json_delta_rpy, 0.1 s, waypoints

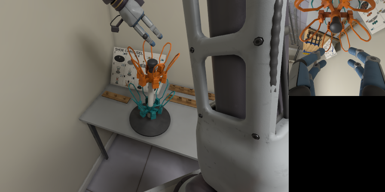R 761 -44 497, -5 -68 -73, 100 -6 -1, 60, tips 18 -38 146, 18 38 146, -18 38 147, -18 -38 147. Base. Head -19 44. Camera 252 163 698, 68 -23 -69, -32 -95 0

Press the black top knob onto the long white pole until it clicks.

{"arm": {"position": {"x": -0.7, "y": -0.1, "z": 4.8}, "rotation": {"roll": -0.2, "pitch": 0.0, "yaw": -0.1}, "grip": 0.48, "thumb": {"thumb_x": 0.0, "thumb_y": -0.8, "thumb_z": -0.2}, "index": {"index_x": 0.0, "index_y": 0.1, "index_z": -0.1}, "middle": {"middle_x": 0.0, "middle_y": -0.2, "middle_z": 0.4}, "ring": {"ring_x": 0.0, "ring_y": 0.2, "ring_z": 0.4}}, "base": {"forward": 0.4, "left": 0.2, "turn_left": 0.0}, "head": {"pan": -0.4, "tilt": 0.0}}
